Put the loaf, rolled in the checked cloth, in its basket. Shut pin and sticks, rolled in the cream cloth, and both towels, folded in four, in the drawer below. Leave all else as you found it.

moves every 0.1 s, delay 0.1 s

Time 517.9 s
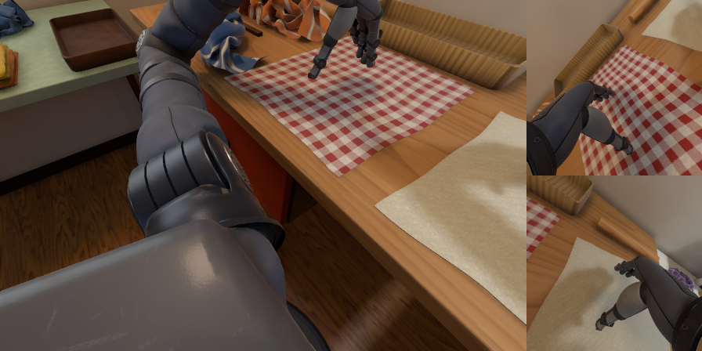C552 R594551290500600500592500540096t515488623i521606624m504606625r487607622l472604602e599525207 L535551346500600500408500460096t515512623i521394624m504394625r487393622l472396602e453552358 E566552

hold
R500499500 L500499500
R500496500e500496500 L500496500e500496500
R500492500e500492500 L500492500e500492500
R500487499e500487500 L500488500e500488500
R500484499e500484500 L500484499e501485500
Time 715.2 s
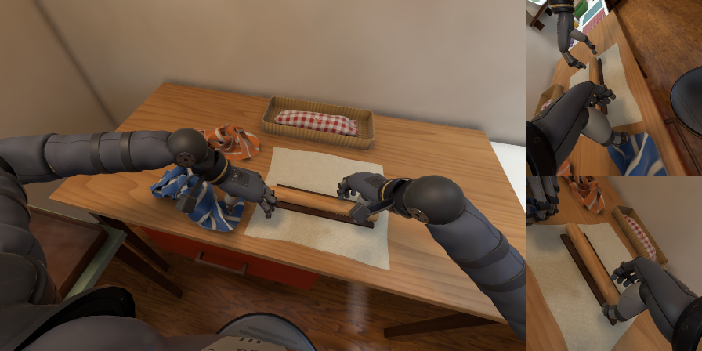C552 R554623315500600502471498596049t515514624i521579625m504579625r487580622l473581609e613607241 L491625314500600500400500507070t515493625i521407626m504410625r488410622l472409609e390570303 E515552

R513498486499486500500 L501503498500502500500t500494500i499500500m500501500r500502500l500501500
R512500487499486500500 L501503498t500499500i500502499m500503500r500502500l500501500
R512501487500486500500 L501503498500501500500t500499500i500510499m500504500r500503500l500503501
R511502487500486500500 L501503498500502500500t500497500i500499500m500502500l500501500
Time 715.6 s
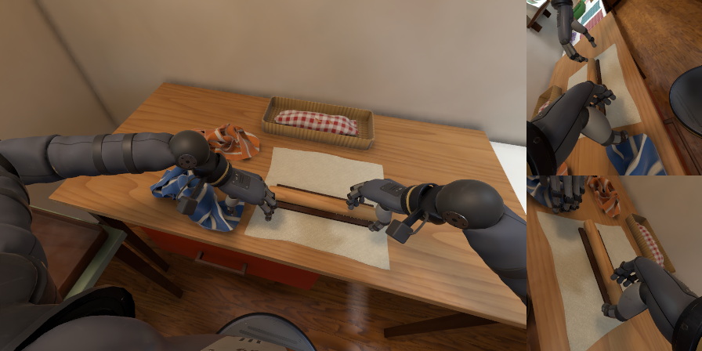C552 R559622309501600500451500587049t515514624i521579625m504579625r487580622l473581609e622601233 L492626313500600500400500509065t515491624i521409625m504413625r488413622l472411609e390571304 E515552

R511502487500486500500 L501503498t500491500i500500501m500503500r500502500l500502500
R510503487499485500500 L500503498500501500500t499500500i500502500m500501500
R510504487499485500500 L500503499500501500500t500498500i500507500m500501500r500502500l500502500
R510505488500486500500 L501503499t500503500i500500499m500502500
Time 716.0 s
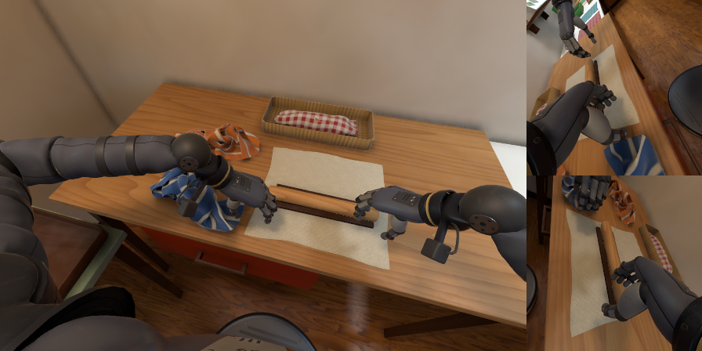C552 R564623303500600500434500575049t515514624i521579625m504579625r487580622l473581609e627595225 L492628312500600500401500512058t515487625i521412626m504415625r488415622l472414609e391572304 E515552

R510506488500486500500 L501503498500501500500t500501500i500504500m500503500r500502500l500502500
R509506487500485500500 L501504498500502500500t500500499i501500500m499500500
R509506487500485500500 L501503498t500495500i500503500m500501500r500502500l500502500
R509508487500486500500 L501503499500501499500t500499500i500503500m500502500l500501500
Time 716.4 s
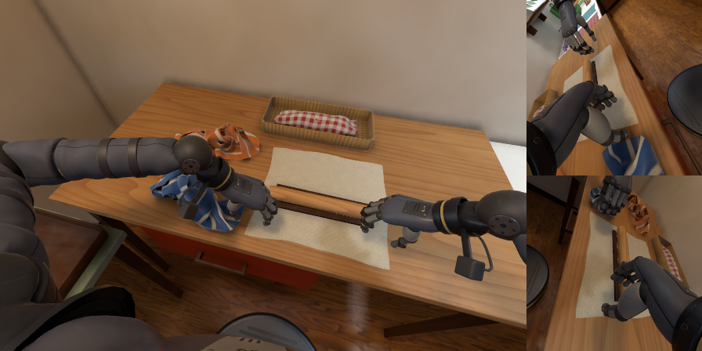C552 R568626298500600501419500559049t515514624i521579625m504579625r487580622l473581609e630590220 L492629311500600500401500514057t515488624i521415626m504417625r488417622l472416609e391572304 E515552

R508509487500486500500 L501503499500501499500t500498500i500502500m500501500r500502500l500501500
R507508488500486500500 L501503499500501500500t500494500i500504500m500503500
R507508489499487500500 L501503499t500499500i500501500m500501500r499502500l500501500
R505507491499490500500 L500502499500501500500t500496500i500503500m500502500
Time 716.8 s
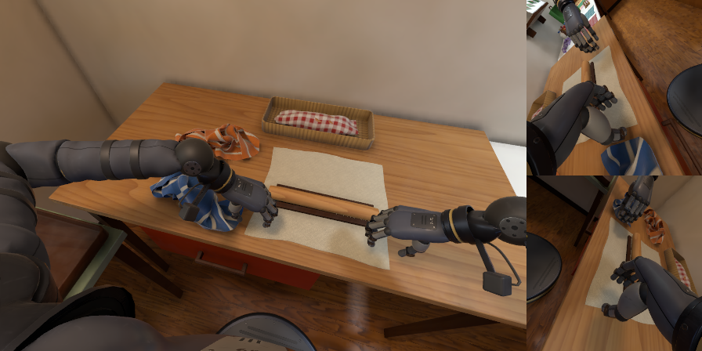C552 R571629293500600501409500541049t515514624i521579625m504579625r487580622l473581609e631587216 L493630311500600500401500515049t515483624i521419625m504419625r488419622l472417609e392573304 E515552

R503505494500493500500 L500502499500501500500t500503500
R501502497
hold
R500500500
